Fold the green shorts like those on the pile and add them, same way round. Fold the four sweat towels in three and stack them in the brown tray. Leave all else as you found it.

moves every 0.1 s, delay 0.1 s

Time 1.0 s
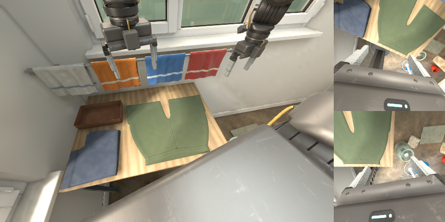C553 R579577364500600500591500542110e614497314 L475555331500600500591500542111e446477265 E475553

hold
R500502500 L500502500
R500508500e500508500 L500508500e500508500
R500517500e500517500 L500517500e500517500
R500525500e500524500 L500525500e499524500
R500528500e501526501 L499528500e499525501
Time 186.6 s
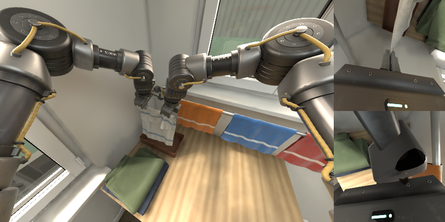C539 R500600364487592537545472585002e563516316 L468600380487592537455528415003e431513322 E503539

hold
hold
hold
R499500500
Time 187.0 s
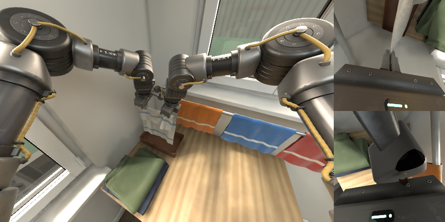C539 R499600364487592537545472585002e563516317 L468600380487592537455528415003e431513322 E503539

hold
hold
hold
hold
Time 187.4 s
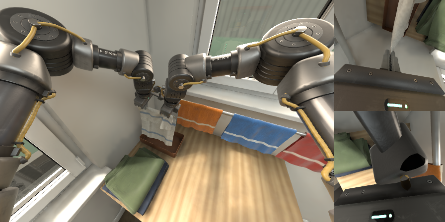C539 R499600364487592537545472585002e562516316 L468600380487592537455528415003e431513322 E503539

hold
hold
hold
hold
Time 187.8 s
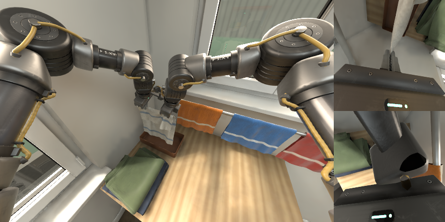C539 R499600364487592537545472585002e562516316 L468600380487592537455528415003e430513322 E503539

hold
hold
hold
hold
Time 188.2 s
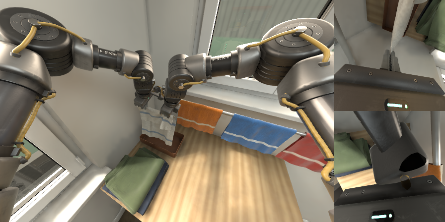C539 R499600364487592537545472585002e562516316 L468600380487592537455528415003e431513322 E503539

hold
hold
hold
hold
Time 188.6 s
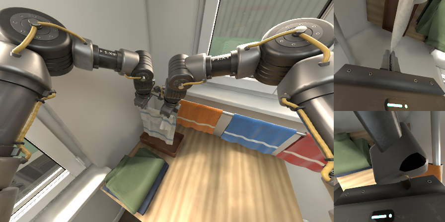C539 R499600364487592537545472585002e562516316 L468600380487592537455528415003e431513322 E503539

hold
hold
hold
hold
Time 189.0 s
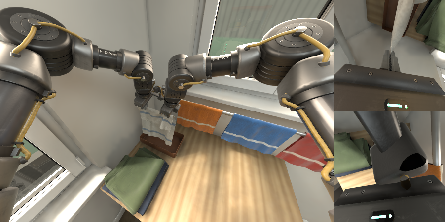C539 R499600364487592537545472585002e562516316 L468600380487592537455528415003e430513322 E503539

hold
hold
hold
hold
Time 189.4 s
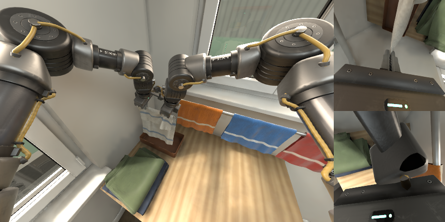C539 R499600364487592537545472585002e562516316 L468600380487592537455528415003e431513322 E503539

hold
hold
hold
hold
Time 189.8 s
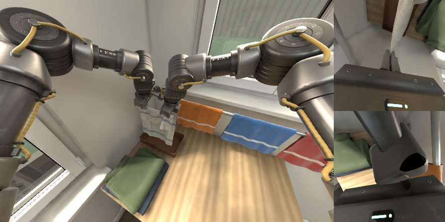C539 R499600364487592537545472585002e562516316 L468600380487592537455528415003e431513322 E503539

hold
hold
hold
hold
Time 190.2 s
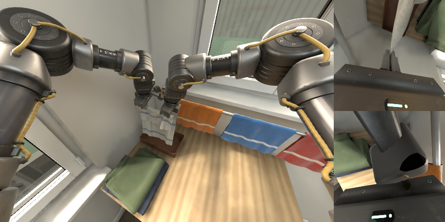C539 R499600364487592537545472585002e562516316 L468600380487592537455528415003e431513322 E503539

hold
hold
hold
hold
hold
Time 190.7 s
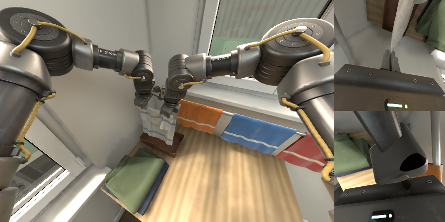C539 R499600364487592537545472585002e562516316 L468600380487592537455528415003e431513322 E503539

hold
hold
hold
hold
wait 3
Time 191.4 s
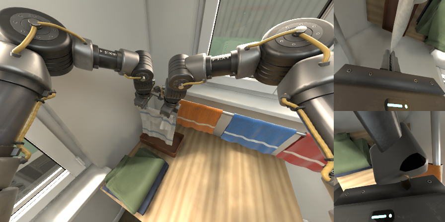C539 R499600364487592537545472585002e562516316 L468600380487592537455528415003e431513322 E503539

R501505499499500499500 L500505499
R501511499498501498500 L500511499
R501516498498501497500 L500516499499500501500
R501517499498501496500 L500517500
R502518499498501496500 L501518499
